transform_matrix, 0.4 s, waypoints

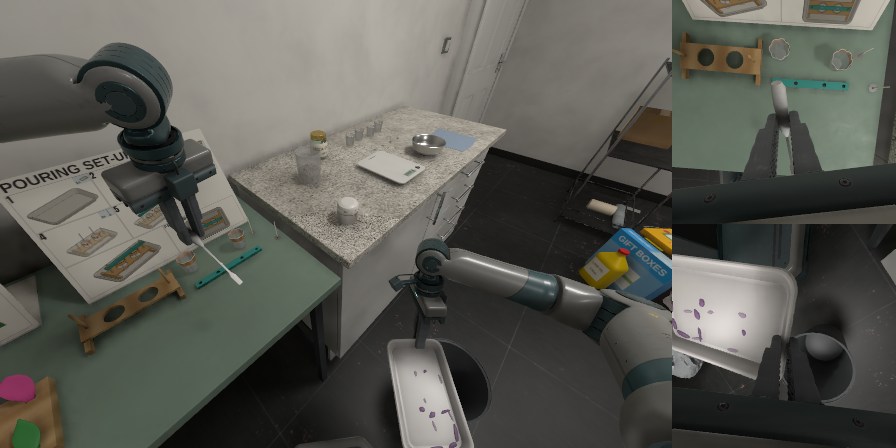R 398 -260 700, -34 3 -94, 94 -8 -34, 9. L 497 231 1054, 13 17 -98, 79 -61 0, 15. Base. Head -6 41. Camera 139 -9 1372, 75 -7 -66, -10 -100 0
right matrix: 0.085 0.936 -0.341 0.398 0.996 -0.079 0.031 -0.260 0.002 -0.342 -0.940 0.700; gripper: 0.009
left matrix: 0.599 0.790 0.133 0.497 0.772 -0.613 0.165 0.231 0.212 0.004 -0.977 1.054; gripper: 0.015
base: 0.000 0.000 0.000
head: -0.100 0.720

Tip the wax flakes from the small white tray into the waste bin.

right matrix: 0.085 0.935 -0.344 0.397 0.996 -0.079 0.032 -0.259 0.002 -0.345 -0.939 0.672; gripper: 0.000
left matrix: 0.599 0.790 0.133 0.497 0.773 -0.613 0.164 0.231 0.211 0.004 -0.977 1.026; gripper: 0.000
